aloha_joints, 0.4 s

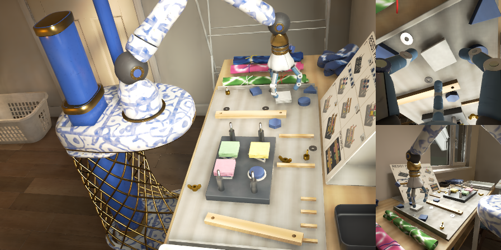R joints -43 45 -28 92 26 49 59, 530 204 58, 1 -1 -100, 60 -80 1, 80, tips 0 -48 146, 42 24 146, -42 24 147. Torso joints 521. Base. Camera 604 -1027 830, -29 76 -58, 96 23 -18
[-0.752, 0.793, -0.492, 1.600, 0.450, 0.859, 1.022, 0.56, 0.000, -0.048, 0.146, 0.042, 0.024, 0.146, -0.042, 0.024, 0.147, 0.521, 0.000, 0.000, 0.000]

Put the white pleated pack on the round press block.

[-0.736, 0.839, -0.466, 1.603, 0.468, 0.809, 1.002, 0.57, 0.000, -0.048, 0.146, 0.042, 0.023, 0.146, -0.042, 0.024, 0.147, 0.521, 0.000, 0.000, 0.000]
